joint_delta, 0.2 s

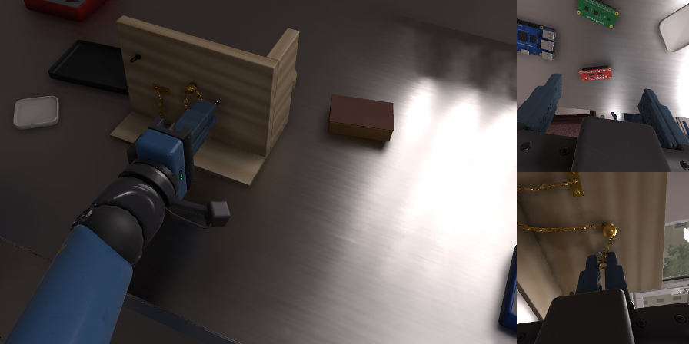R joints -28 12 55 -132 -32 47, 646 -12 84, 100 9 0, 0 0 100, 11. L joints 21 20 93 0 -114 -21, 515 383 132, 0 0 -100, 0 -100 0, 94. Torso joints 775. Base. Camera 224 -294 532, 61 28 -74, 47 -88 5

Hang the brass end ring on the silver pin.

R500504489492495509497 L500500501500500500500 B500500500
